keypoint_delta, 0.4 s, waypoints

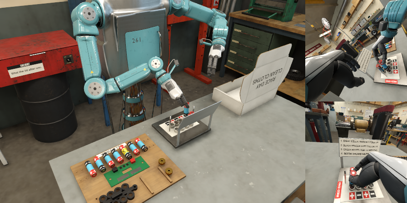R 153 583 853, 56 82 10, 16 0 -99, 6, tips 16 32 124, 17 62 126, 7 44 63. L 269 473 939, -10 92 -37, 23 39 89, 30, tips 15 -24 124, 24 -69 125, 6 -69 125. Base. Camera 1557, 0 55 83, 100 0 0

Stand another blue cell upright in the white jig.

R500503500501501494499501506t502519493i502480493m500500500 L500500500499499496501502504t500500499i500500500m500500500 B500500500
